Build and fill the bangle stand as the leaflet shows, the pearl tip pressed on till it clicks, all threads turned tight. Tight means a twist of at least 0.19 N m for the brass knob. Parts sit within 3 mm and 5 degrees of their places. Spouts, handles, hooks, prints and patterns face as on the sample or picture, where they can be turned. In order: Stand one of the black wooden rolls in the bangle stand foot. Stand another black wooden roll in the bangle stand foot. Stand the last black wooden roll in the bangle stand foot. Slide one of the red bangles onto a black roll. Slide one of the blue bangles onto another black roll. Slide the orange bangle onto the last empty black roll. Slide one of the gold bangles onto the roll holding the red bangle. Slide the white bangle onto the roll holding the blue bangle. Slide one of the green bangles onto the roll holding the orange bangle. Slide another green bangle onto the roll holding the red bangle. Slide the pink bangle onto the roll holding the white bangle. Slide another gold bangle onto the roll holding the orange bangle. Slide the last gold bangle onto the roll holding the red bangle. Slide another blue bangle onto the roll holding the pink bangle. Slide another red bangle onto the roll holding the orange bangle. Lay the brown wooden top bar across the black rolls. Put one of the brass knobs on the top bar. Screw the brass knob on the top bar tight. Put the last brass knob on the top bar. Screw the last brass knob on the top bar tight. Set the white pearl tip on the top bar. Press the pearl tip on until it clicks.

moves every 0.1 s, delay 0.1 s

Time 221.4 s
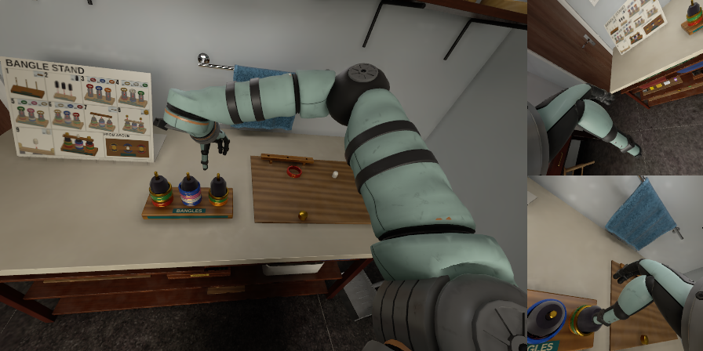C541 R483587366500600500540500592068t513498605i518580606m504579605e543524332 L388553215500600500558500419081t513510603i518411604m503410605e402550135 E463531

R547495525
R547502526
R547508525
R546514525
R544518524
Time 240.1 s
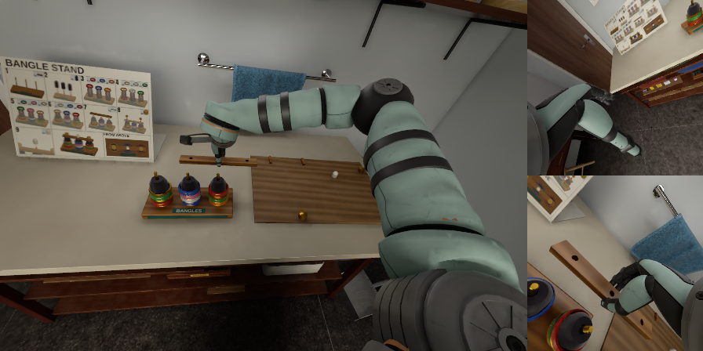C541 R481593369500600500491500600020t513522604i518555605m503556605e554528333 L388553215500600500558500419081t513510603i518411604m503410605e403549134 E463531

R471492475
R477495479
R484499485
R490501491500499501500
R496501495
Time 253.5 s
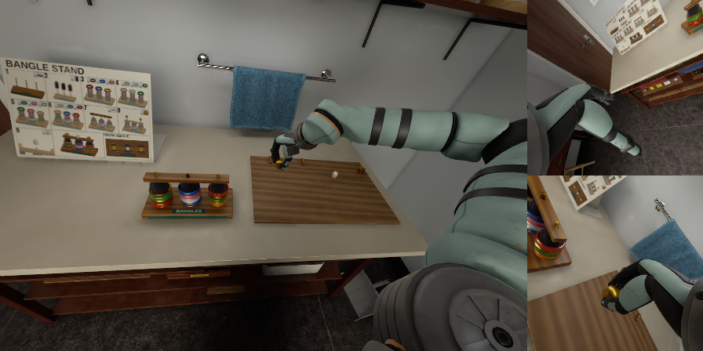C541 R526588367500600500449500586019t513524604i518555605m503556605e602527311 L387553216500600500558500419081t513510603i518411604m503410605e402549134 E463531

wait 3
R501499499
hold
hold
B500501501
B504507508
B511519521
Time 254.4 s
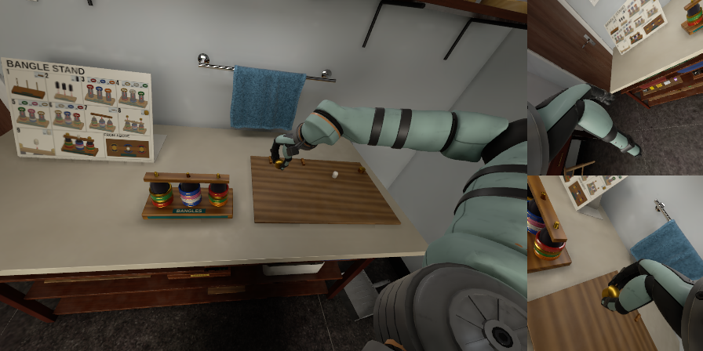C541 R526588367500600500449500586019t513524604i518555605m503556605e602527311 L387553216500600500558500419081t513510603i518411604m503410605e402549135 E463531

B518533534
B522543544
B525548550
B526549552
B524545548
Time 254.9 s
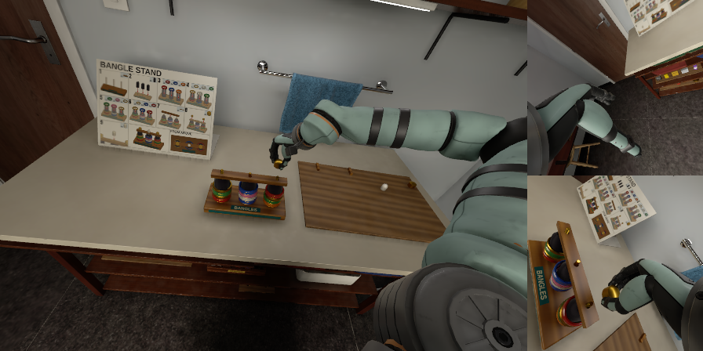C541 R526588366500600500448500586019t513524604i518555605m503556605e608527310 L387553216500600500558500419081t513510603i518411604m503410605e405550137 E463531

B519537539
B513526527
B506512513
hold
hold
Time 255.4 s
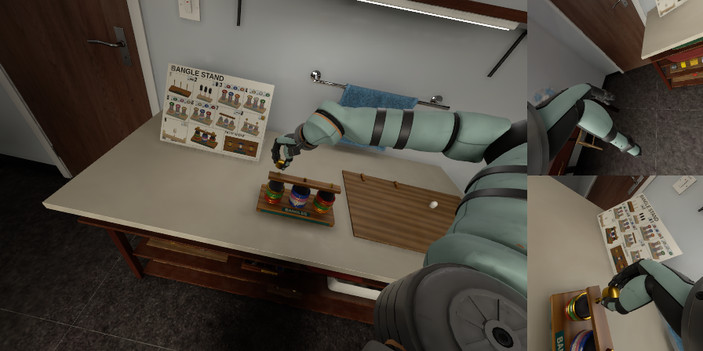C541 R527588367500600500449500586019t513524604i518555605m503556605e605527311 L388554216501600500558500419081t513510603i518411604m503410605e405549135 E463531

hold
hold
hold
hold
hold
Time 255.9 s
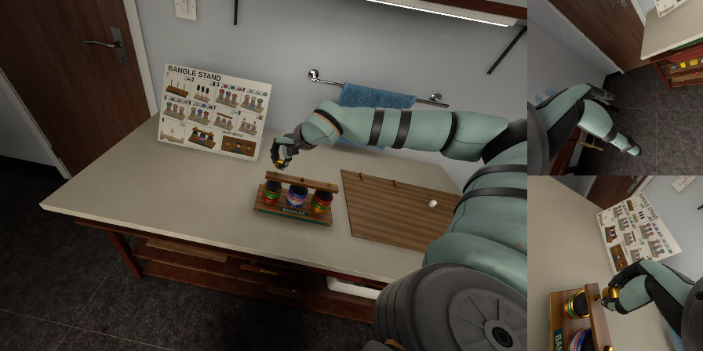C541 R526588367500600500449500586019t513524604i518555605m503556605e602527311 L387553216500600500558500419081t513510603i518411604m503410605e403549135 E463531

hold
hold
R498498498
R496498496t500514495i499491498m501493497
hold
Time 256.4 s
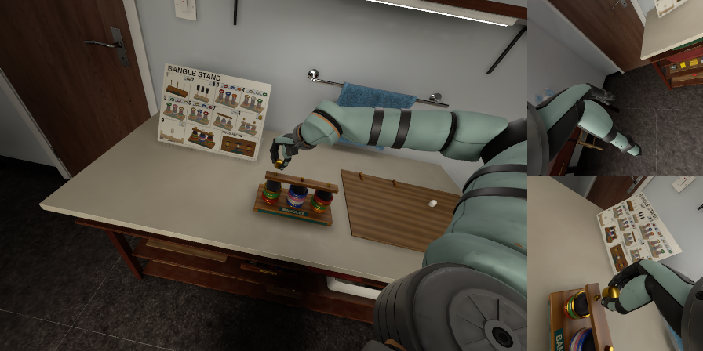C541 R525588366500600500449500586019t513524604i518555605m503556605e602527311 L387553216500600500558500419081t513510603i518411604m503410605e402549134 E463531

hold
hold
hold
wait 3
R500501498
R500503498
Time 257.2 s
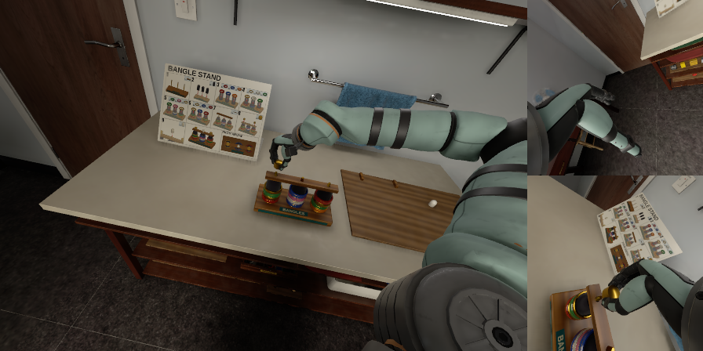C541 R525588366500600500449500586019t513524604i517555605m504556605e602527312 L387553216500600500558500419081t513510603i518411604m503410605e402549134 E463531

R500504499
R500504499
R500504499
R500504499
R501504499
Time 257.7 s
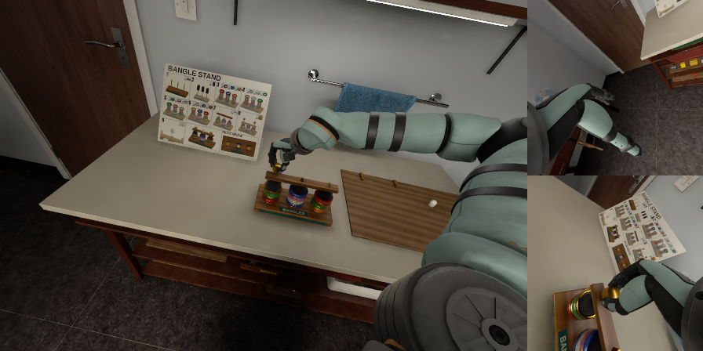C541 R525591365500600500448500586019t513524604i517555605m504556605e601528312 L387553216500600500558500419081t513510603i518411604m503410605e402549134 E463531

R501504499
R501504500
R501503500
R500501499
hold
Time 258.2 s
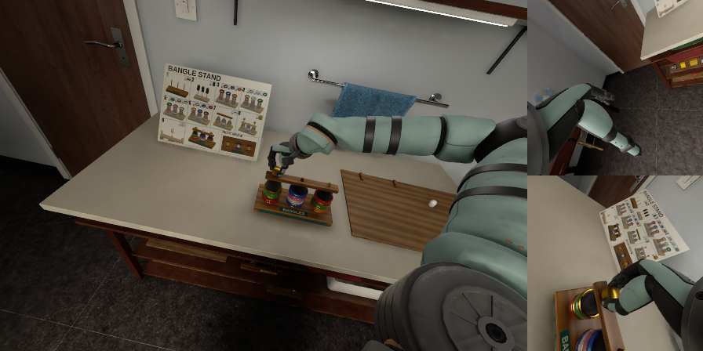C541 R525594366500600500449500586019t513523604i517555605m504556604e601528313 L387553216500600500558500419081t513510603i518411604m503410605e402549135 E463531

hold
R502500500499524499500t501516495m500494498
R502500501499549499500
R502499502501558500500
R502499501501559500500e460499527
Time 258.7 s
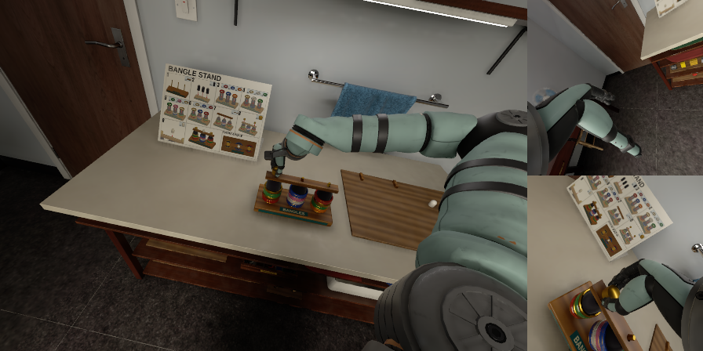C541 R525594366500600499493501600019t513523604i517555605m504556604e596529317 L387553216500600500558500419081t513510603i518411604m503410605e403549135 E463531

R503500501500558500500
R503499500500557499500
R503499499500558499500
R502500499500558499500
R502499499500557500500
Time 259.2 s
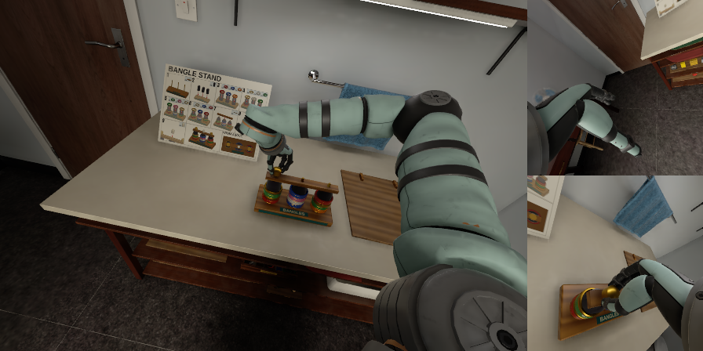C541 R525594366500600500586500550019t513523604i517554605m504555604e575529329 L387553216500600500558500419081t513510603i518411604m503410605e403549134 E463531

R503499498500557500500e469503508
R502500498500557500500
R502499498500557500500
R501499498500557500500
R501500498500557500500
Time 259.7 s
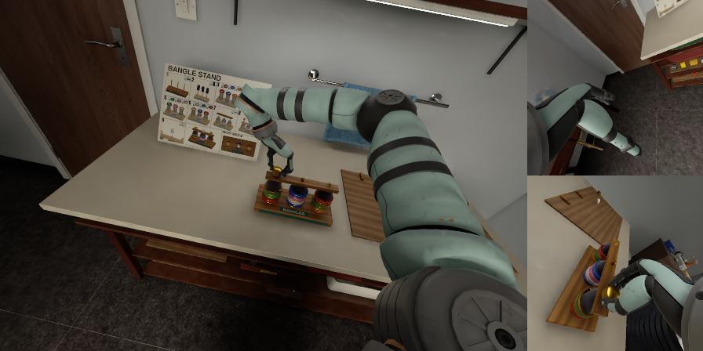C541 R526594366500600500584500445019t513523604i517555605m504555604e561532333 L387553215500600500558500419081t513510603i518411604m503410605e403549134 E463531

R501499498500557501500
R500500498500557501500
R500500498500557501500e526523498
R500499498500553500500
R500499499500533501500
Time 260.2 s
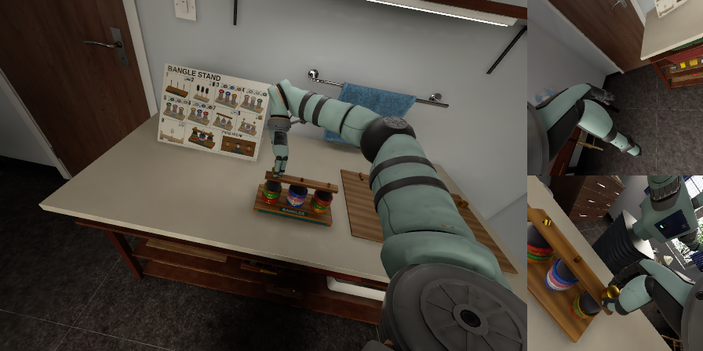C541 R525594366501600500490500400019t513523604i517555605m504555604e567543334 L387553216500600500558500419081t513510603i518411604m503410605e402549134 E463531

R500499499500511501500
hold
hold
R500498499500500500500
hold
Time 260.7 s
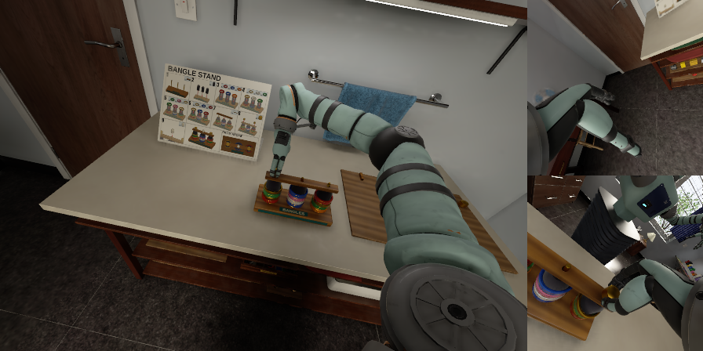C541 R526594366501600499471499404019t513523604i517554605m504555604e573547333 L387553216500600500558500419081t513510603i518411604m503410605e402549134 E463531

hold
hold
R500498499500500500500
hold
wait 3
R500499499502498501500t500508498i500496499m500497499
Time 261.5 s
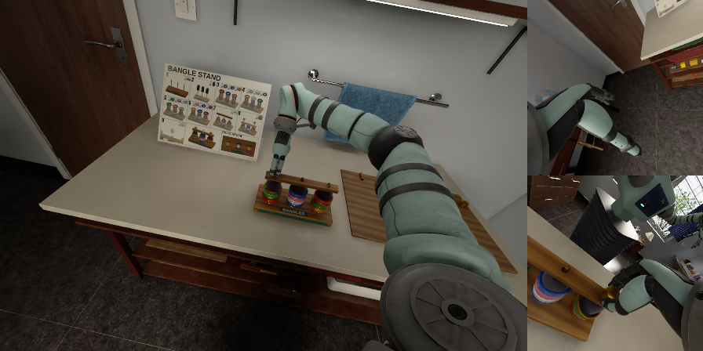C541 R526594366501600497469498405019t513523604i517554605m504556605e573547333 L387553216500600500558500419081t513510603i518411604m503410605e402549134 E463531

R499499499503497501500t500499500i500501500m500501500
hold
R499499500501495501500t500499500i500502500m500502500
R500500500501476501500t499499500i500502500m500502500
R501500499501454500500t499498500i500503500m500503500
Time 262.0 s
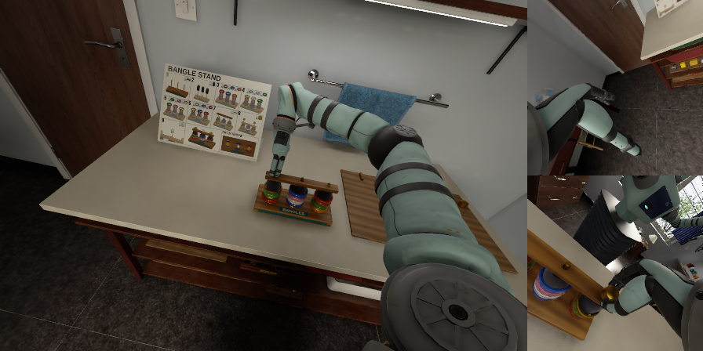C541 R525594366500600499478499402023t514521604i517557605m504557605e572546333 L387553216500600500558500419081t513510603i518411604m503410605e402549134 E463531

R500498499501444500500t499498500m500502500
R500497500501443500500
R501497499500443500500i500501500
R502498499500443500500t500499500i500501500m500501500
R502498500500443500500i500501500
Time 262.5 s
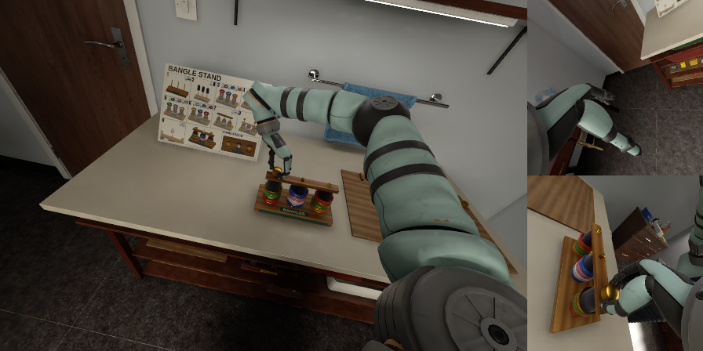C541 R525594366499600500573500432028t513519604i517559605m504559605e560535334 L388553216500600500558500419081t513510603i518411604m503410605e403549134 E463531

R501498500500443500500
R501499500501444500500
R501499500501444500500
R501499499500445500500
R500498499500445500500
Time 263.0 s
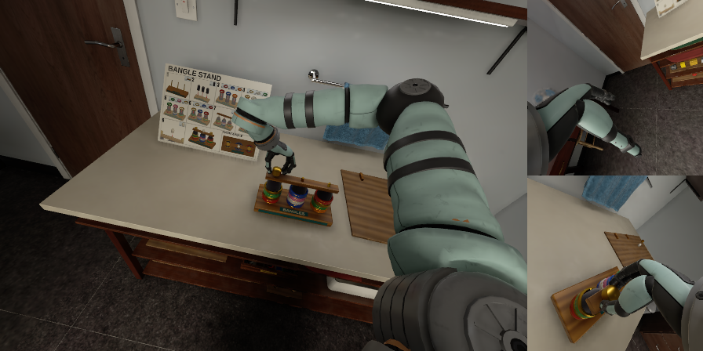C541 R525594366500600500594500533029t513518604i518560605m504560605e566526331 L387553216500600500558500419081t513510603i518411604m503410605e403549134 E463531

R500498500500444500500
R501499500500444500500
R501499499500445501500
R501499499499445501500
R502499499499445501500
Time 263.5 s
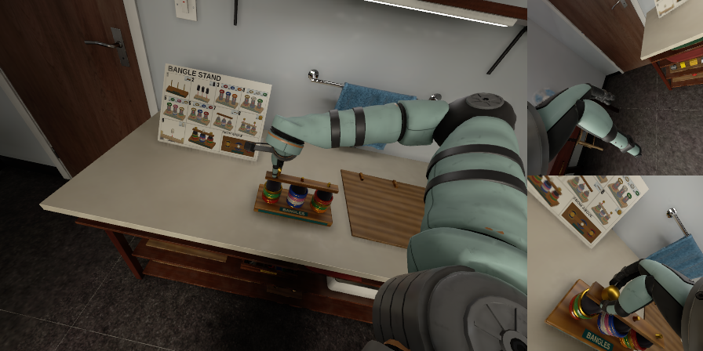C541 R525594366501600500515500599029t513518604i518560605m504560605e587526323 L387553216500600500558500419081t513510603i518411604m503410605e403549134 E463531

R502499499500448501500
R501498500501468501500
hold
hold
R501498500499501501500
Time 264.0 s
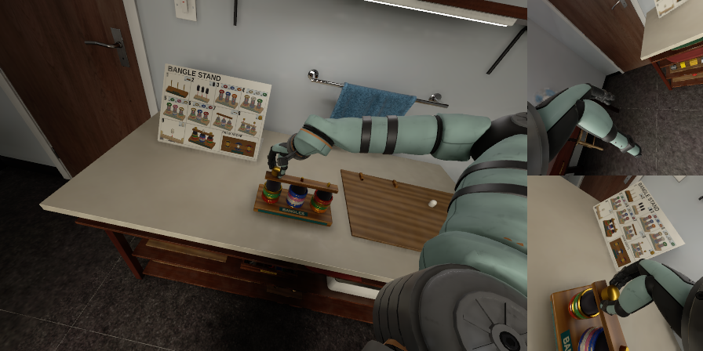C541 R525594366501600501456499590029t513518604i518560605m504560605e599528314 L387553216500600500558500419081t513510603i518411604m503410605e402549135 E463531

hold
hold
R501499500500500500500t500502500i500497500m500498500
Rt500504500i500495500m500496500
hold
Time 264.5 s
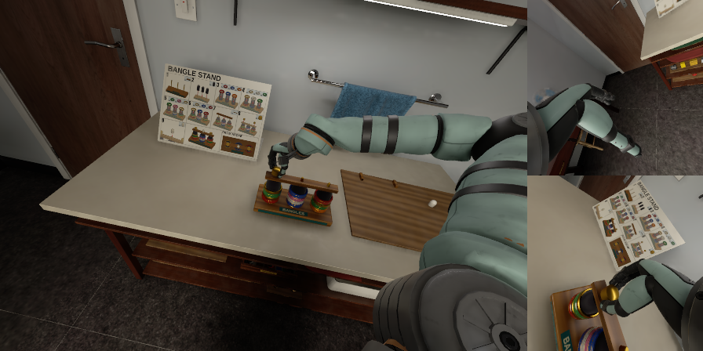C541 R525594366500600500456500590028t513519604i517559605m504559605e599528314 L387553216500600500558500419081t513510603i518411604m503410605e402549135 E463531

Rt500499500i500495500m500496500
Rm500496500
R501499499500504500500t500506499i500496499m499500500
R501499499499523500500t501513497i500493497m500499499
R501499499500544500500
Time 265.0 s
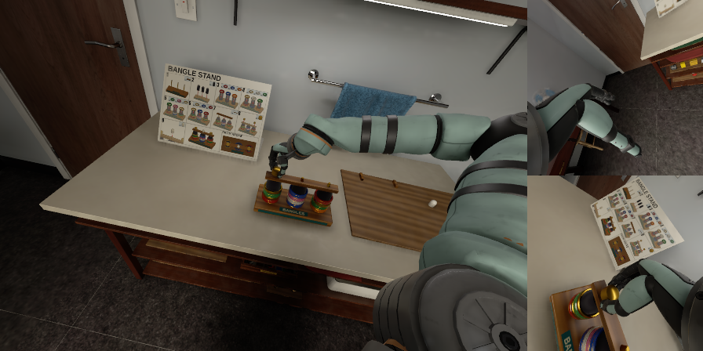C541 R525594366500600500463500593022t513520604i518555605m503555605e599528314 L387553216500600500558500419081t513510603i518411604m503410605e402549134 E463531

R500499500501554500500t501512498i499492498m500497499
R500499500500555500500t502512497i499490497m500496499e458494525
R501498500500555499500t502514496i499490497
R501498500500556499500t503516496i499489497m500495499
R501499500500556499500
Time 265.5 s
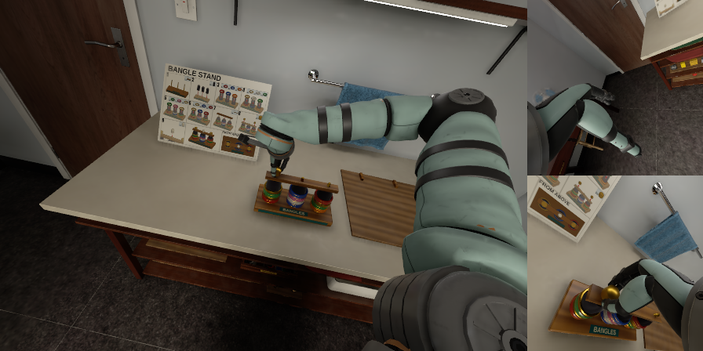C541 R525594366499600500559501581020t512522604i518554605m503555604e582526325 L387553216500600500558500419081t513510603i518411604m503410605e403549134 E463531

R502499499500555499500t503517496i499489497
R502499499500555499500t504517495
R501499499500555500500
R501499499500555500500
R501499499500554500500
